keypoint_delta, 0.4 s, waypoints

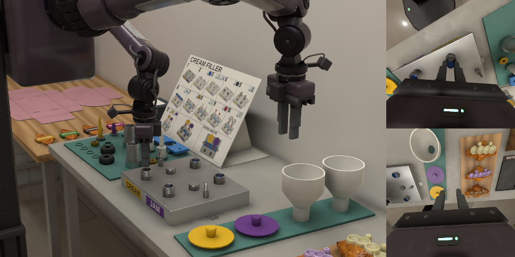R 209 468 1320, 0 100 0, 51 0 -86, 28. L -135 663 1629, 0 100 0, 0 0 100, 17. Base. Camera 1613, 0 33 94, 100 1 0

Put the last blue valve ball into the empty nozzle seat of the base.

R501500500499500500499500499 L500509501500500496500500505 B500500500
